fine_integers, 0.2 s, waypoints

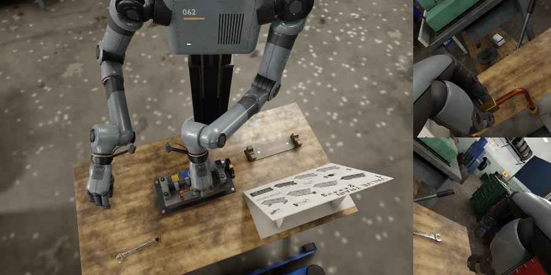R 554 -363 993, 40 -11 -91, 91 -5 40, 14, tips 17 25 124, 25 68 125, 6 44 75, -13 40 67. L 511 -65 976, 6 -10 -99, -96 -28 -3, 9, tips 17 -33 123, 25 -58 125, 6 -59 125, -13 -42 57. Base. Camera 720 -25 1819, -43 0 -90, 1 100 0
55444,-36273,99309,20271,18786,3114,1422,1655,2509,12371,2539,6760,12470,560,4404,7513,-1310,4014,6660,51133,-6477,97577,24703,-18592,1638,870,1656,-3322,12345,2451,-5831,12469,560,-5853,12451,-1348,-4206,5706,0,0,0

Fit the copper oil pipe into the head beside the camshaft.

55391,-36206,99373,20265,18790,3096,1484,1700,2557,12370,2575,6812,12567,560,4405,7524,-1331,4020,6596,51062,-6321,96909,24690,-18608,1602,0,1883,-5143,11718,2352,-4843,12169,560,-5065,12120,-1324,-4131,5745,-1,-1,-11
